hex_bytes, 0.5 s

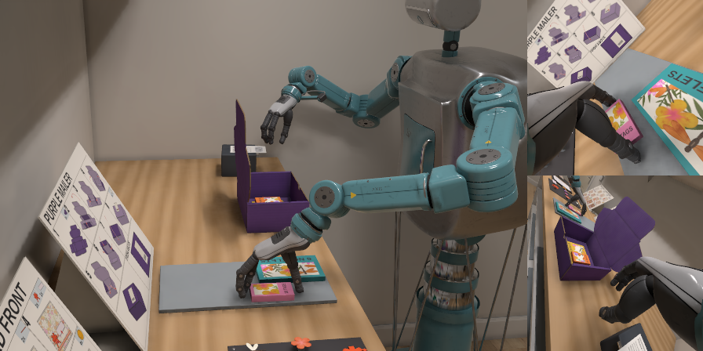R 47 484 1764, -14 98 -16, -62 -21 -75, 46, tips 15 16 124, 21 77 126, 4 77 125. L 26 603 1077, -2 100 0, 99 2 12, 96, tips 16 11 123, 21 -100 126, 4 -105 126. Base. Camera 627, 1 32 95, 100 -2 0

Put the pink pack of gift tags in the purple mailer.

80080080080080080085780080080080080080080080080080080080080080080016C80279F8107FE83D80A800859800800800800
